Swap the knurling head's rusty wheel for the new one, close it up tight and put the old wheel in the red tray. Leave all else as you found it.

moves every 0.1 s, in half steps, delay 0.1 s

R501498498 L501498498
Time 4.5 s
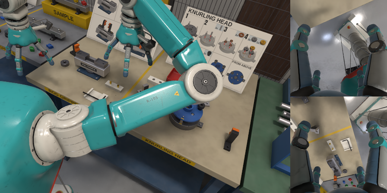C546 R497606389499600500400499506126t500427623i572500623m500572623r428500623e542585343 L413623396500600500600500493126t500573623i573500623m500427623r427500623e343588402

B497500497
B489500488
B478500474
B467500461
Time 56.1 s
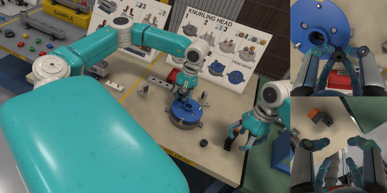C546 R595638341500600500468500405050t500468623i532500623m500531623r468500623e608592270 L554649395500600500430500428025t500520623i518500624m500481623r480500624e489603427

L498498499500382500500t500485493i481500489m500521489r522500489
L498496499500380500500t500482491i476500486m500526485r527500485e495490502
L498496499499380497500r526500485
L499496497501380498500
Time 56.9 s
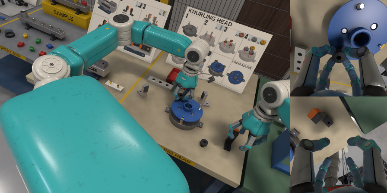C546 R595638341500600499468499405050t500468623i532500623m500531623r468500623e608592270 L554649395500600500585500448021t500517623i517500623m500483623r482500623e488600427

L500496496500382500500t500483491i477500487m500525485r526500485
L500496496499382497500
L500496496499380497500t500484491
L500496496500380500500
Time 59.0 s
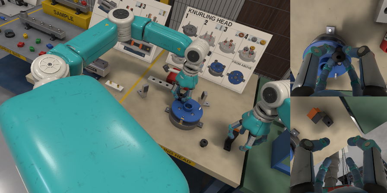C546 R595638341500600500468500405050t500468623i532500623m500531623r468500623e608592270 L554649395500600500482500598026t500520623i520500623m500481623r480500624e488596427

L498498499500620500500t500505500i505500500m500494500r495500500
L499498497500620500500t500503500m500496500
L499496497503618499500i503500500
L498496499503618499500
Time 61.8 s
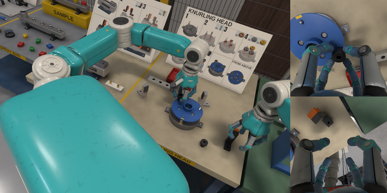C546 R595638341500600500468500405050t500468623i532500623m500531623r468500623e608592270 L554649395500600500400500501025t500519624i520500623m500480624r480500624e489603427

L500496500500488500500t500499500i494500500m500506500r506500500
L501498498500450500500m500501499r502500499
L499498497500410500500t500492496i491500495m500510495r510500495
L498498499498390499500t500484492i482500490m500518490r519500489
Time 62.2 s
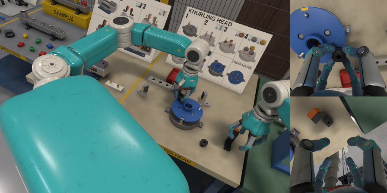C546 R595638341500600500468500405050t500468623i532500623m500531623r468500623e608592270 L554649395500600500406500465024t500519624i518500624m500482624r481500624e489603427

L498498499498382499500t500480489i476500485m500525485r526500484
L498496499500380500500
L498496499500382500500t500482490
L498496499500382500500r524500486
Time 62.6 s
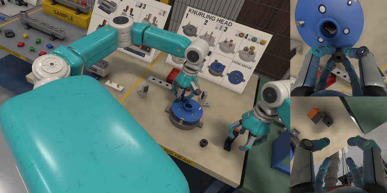C546 R595638341500600500468500405050t500468623i532500623m500531623r468500623e608592270 L554649395500600500478500402021t500517623i517500623m500483623r483500623e489602427

L498496499500380500500
L499496497501380498500
L499496497501380498500
L498496499498382499500e497488501
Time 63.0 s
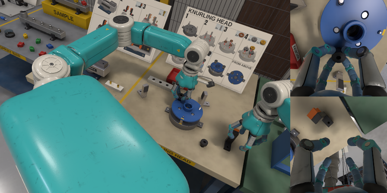C546 R595638341500600499468500405050t500468623i532500623m500531623r468500623e608592270 L554649395500600500554500416021t500517623i517500623m500483623r483500623e488601427

L498496499498382499500
L499496497500380500500
L499496497500380500500
L499496497500382500500
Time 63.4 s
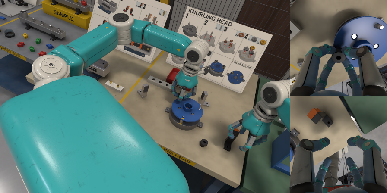C546 R595638341500600500468500405050t500468623i532500623m500531623r468500623e608592270 L554649395500600500600500501021t500517623i517500623m500483623r483500623e488599427

L499496497500382500500
L499496497499380497500
L499496497499380497500
L499496497500382500500
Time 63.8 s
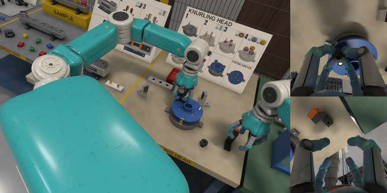C546 R595638341500600500468500405050t500468623i532500623m500531623r468500623e608592270 L554649395501600500561500579021t500517623i517500623m500483623r483500623e488598427

L499496497499382502500
L499496497498380499500
L499496497498380499500
L499496497500380500500
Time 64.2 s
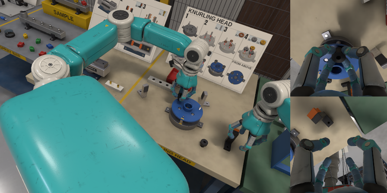C546 R595638341500600499468499405050t500468623i532500623m500531623r468500623e608592270 L554649395500600500487500599021t500517623i517500623m500483623r483500623e488596427

L501496498500390500500
L501496498500432500500
L499496497500474500500
hold
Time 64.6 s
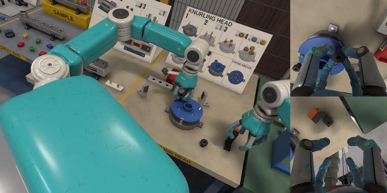C546 R595638341500600500468500405050t500468623i532500623m500531623r468500623e608592270 L554649395500600500438500579021t500517623i517500623m500483623r483500623e488595426

hold
Lt500486493i482501490m499518490r519501490
L501496498500512500500t500495498i494500497m500507497r507500497
L500496500500550500500t500501500i501500500m500499500r499500500
L498496499500590500500t500502500i502500500m500498500r498500500
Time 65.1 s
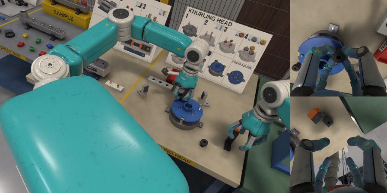C546 R595638341500600500468500405050t500468623i532500623m500531623r468500623e608592270 L554649395500600500445500583022t500518623i518500623m500482623r482500623e488595426

L498496499500610500500t500503500i503500500m500497500r497500500
L498498499500616500500t500504500i503500500m500496500r496500500
L498498499501616498500t500505500i505500500m500495500r495500500
L498498499501616498500
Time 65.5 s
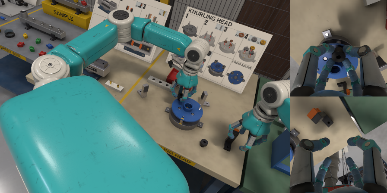C546 R595638341500600500468500405050t500468623i532500623m500531623r468500623e608592270 L554649395500600500524500597030t500522624i521500623m500479623r479500623e488597427

L498496499502616501500
L499498497502614501500
L499498497500614500500
L498498499500616500500
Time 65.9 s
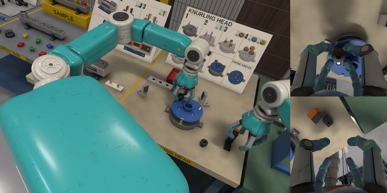C546 R595638341500600500468500405050t500468623i532500623m500531623r468500623e608592270 L554649395500600500589500545036t500525624i525500623m500476623r475500623e488599427

L500496500501616498500
L498496499501616498500
L498498499502616501500
L498498499502614501500
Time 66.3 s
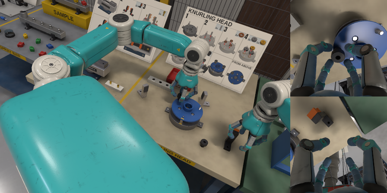C546 R595638341500600500468500405050t500468623i532500623m500531623r468500623e608592270 L554649395500600500592500460036t500525624i525500623m500476623r475500623e488600427

L498496499500614500500
L498496499500616500500
L498498499501616498500
L498498499501616498500
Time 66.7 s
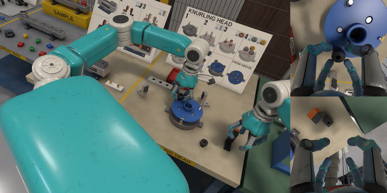C546 R595638341500600500468500405050t500468623i532500623m500531623r468500623e608592270 L554649395500600500528500404036t500525624i525500623m500476623r475500623e488602427

L498496499502616501500
L498496499502614501500
L499498497500614500500
L498498499500616500500
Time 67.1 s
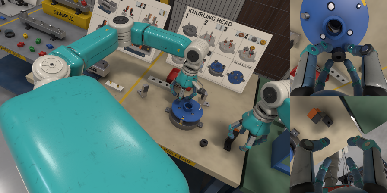C546 R595638341500600500468500405050t500468623i532500623m500531623r468500623e608592270 L554649395500600500445500416036t500525624i525500623m500476623r475500623e488603427

L498498499502616501500
L498498499502616501500
L501496498500616500500
L501496498500606500500
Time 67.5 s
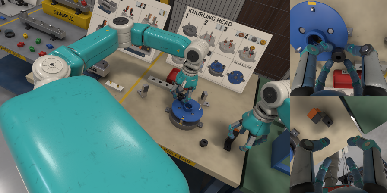C546 R595638341500600500468500405050t500468623i532500623m500531623r468500623e608592270 L554649395500600500401500489036t500525624i525500623m500476623r475500623e489603427

L498498499502566501500
L498498499500524500500
hold
L498496499501500498500
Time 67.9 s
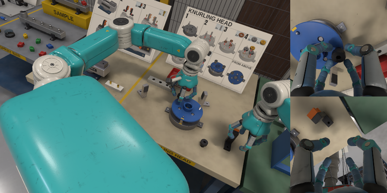C546 R595638341500600500468500405050t500468623i532500623m500531623r468500623e608592270 L554649395500600499404500529036t500525624i525500623m500476623r475500623e489604427

hold
hold
L499496497500498500500t500495500i495500500m500504500r505500500
Lt500494500m500505500
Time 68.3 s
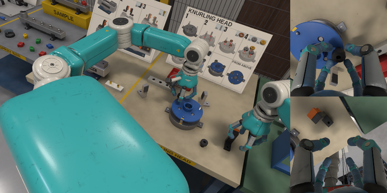C546 R595638341500600500468500405050t500468623i532500623m500531623r468500623e608592270 L554649395501600500404501529036t500525624i525500623m500476623r475500623e489604427

L498498499500498500500t500494500i495500500m500505500r506500500
L498498499500490500500t500494500i494500500m500505500r506500500
L498498499500450500500i494500500m500505500r506500500
L499496497500410500500t500499500i494500500m500505500r501500500
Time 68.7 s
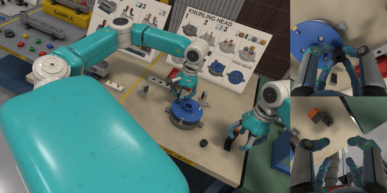C546 R595638341500600500468500405050t500468623i532500623m500531623r468500623e608592270 L554649395500600500402500520025t500519624i519500624m500481624r481500624e489603427

L501498498500390500500t500494497i493500497m500507497r507500497
L500498500498384499500t500487493i485500491m500515491r517500491
L498498499498382499500t500481490i477500486m500523486r525500485
L498496499500380500500t500481489i476500485m500523486r526500484e495490502
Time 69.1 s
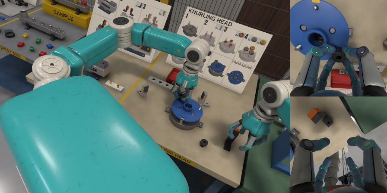C546 R595638341500600500468500405050t500468623i532500623m500531623r468500623e608592270 L554649395500600500419500442022t500518624i517500623m500482623r482500623e489603427

L498496499500380500500t500482490i477500486r525500485
L498496499500382500500r524500486
L498496499498382499500
L498496499501382498500
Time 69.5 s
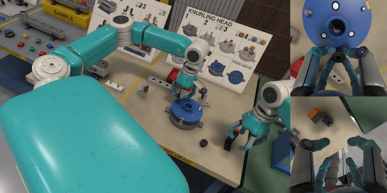C546 R595638341500600500468500405050t500468623i532500623m500531623r468500623e608592270 L554649395500600500506500400021t500517623i517500623m500483623r483500623e488601427

L498496499501382498500
L498496499500382500500
L498496499498382499500
L498496499498382499500
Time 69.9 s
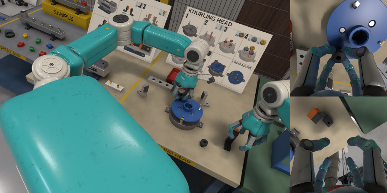C546 R595638341500600500468500405050t500468623i532500623m500531623r468500623e608592270 L554649395500600500581500442021t500517623i517500623m500483623r483500623e488600427

L499496497500380500500
L499496497500380500500
L499496497500382500500
L499496497500382500500
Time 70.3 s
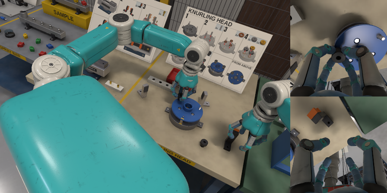C546 R595638341500600499468499405050t500468623i532500623m500531623r468500623e608592270 L554649395500600500596500527021t500517623i517500623m500483623r483500623e488599427

L499496497500382500500
L499496497498382499500
L499496497498382499500
L499496497500382500500e502484496
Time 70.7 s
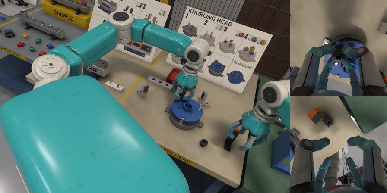C546 R595638341500600499468499405050t500468623i532500623m500531623r468500623e608592270 L554649395500600500549500587021t500517623i517500623m500483623r483500623e488598427

L499496497500382500500
L499496497500382500500
L499496497500382500500
L499496497498390499500
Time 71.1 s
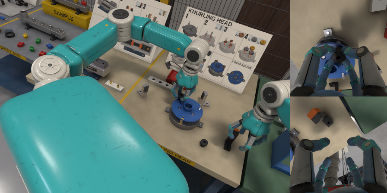C546 R595638341500600499468499405050t500468623i532500623m500531623r468500623e608592270 L554649395500600500464500593021t500517623i517500623m500483623r483500623e488595426

L499496497498430499500
hold
hold
hold
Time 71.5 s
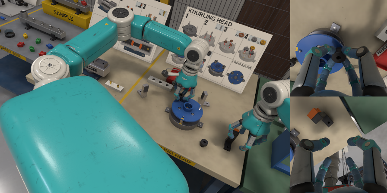C546 R595638341500600500468500405050t500468623i532500623m500531623r468500623e608592270 L554649395500600500429500570021t500517623i517500623m500483623r483500623e488594426

Lt500491496i488500494m500512494r513500494
L501496498500510500500t500501500i499500500m500501500r501500500
L501496498501550498500t500501500i501500500m500499500r499500500
L499496497501592498500t500502500i502500500m500497500r497500500
L498498499502614501500t500503499i503500499m500496499r497500499
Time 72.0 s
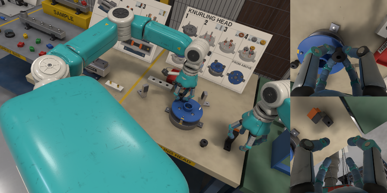C546 R595638341500600500468500405050t500468623i532500623m500531623r468500623e608592270 L554649395501600500449500586025t500520624i519500624m500481623r481500624e488595427

L500498500502618501500t500505499i505500499m500494500r494500499
L500498500502618501500i505500500r495500500
L498498499500618500500
L496498498500618500500
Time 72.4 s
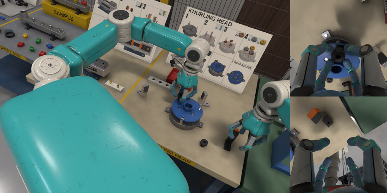C546 R595638341500600500468500405050t500468623i532500623m500531623r468500623e608592270 L554649395500600500534500594035t500524623i523500623m500476623r476500623e488597427

L498496499501618498500
L498496499503618499500
L498498499502618501500
L498498499502618501500
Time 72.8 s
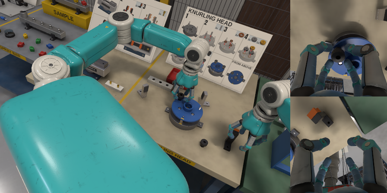C546 R595638341500600500468500405050t500468623i532500623m500531623r468500623e608592270 L554649395500600500598500522036t500525623i525500623m500475623r475500623e488599427

L498496499500618500500
L498496499500620500500
L498498499500618500500
L499498497500618500500
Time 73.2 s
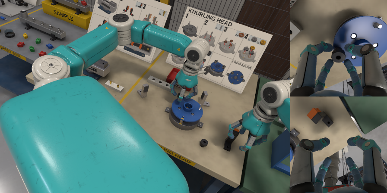C546 R595638341500600500468500405050t500468623i532500623m500531623r468500623e608592270 L554649395500600500584500446036t500525623i525500623m500475623r475500623e488600427

L499496497500618500500
L498496499503618499500
L498498499503618499500
L498498499500618500500
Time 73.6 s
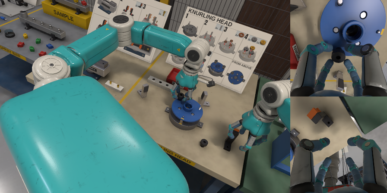C546 R595638341500600500468500405050t500468623i532500623m500531623r468500623e608592270 L554649395500600500512500401036t500525623i525500623m500475623r475500623e488602427

L500498500500618500500
L500496500502618501500
L498496499502618501500
L499496497500618500500
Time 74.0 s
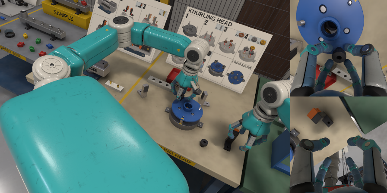C546 R595638341500600500468500405050t500468623i532500623m500531623r468500623e608592270 L554649395500600500423500437036t500525623i525500623m500475623r475500623e489602427

L498498499500618500500
L498498499502618501500
L499498497502610501500
L499498497500570500500
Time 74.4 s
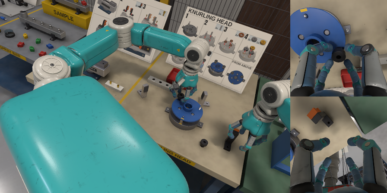C546 R595638341500600500468500405050t500468623i532500623m500531623r468500623e608592270 L554649395500600500402500518036t500525623i525500623m500475623r475500623e489603427

hold
hold
hold
Lt500496500i495500500m500504500r505500500
L498496499500498500500
